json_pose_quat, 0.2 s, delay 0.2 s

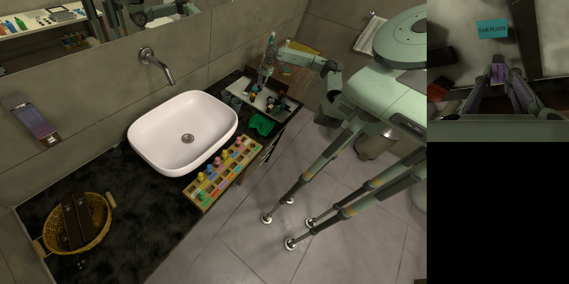R 743 -117 53, 0 0 -100, 100 6 0, 20. Base. Camera 38 905 864, 46 -42 -78, -60 -80 7
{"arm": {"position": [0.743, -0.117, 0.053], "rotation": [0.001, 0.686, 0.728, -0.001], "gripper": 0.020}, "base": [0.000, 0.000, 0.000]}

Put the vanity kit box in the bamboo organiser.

{"arm": {"position": [0.743, -0.117, 0.067], "gripper": 0.017}}
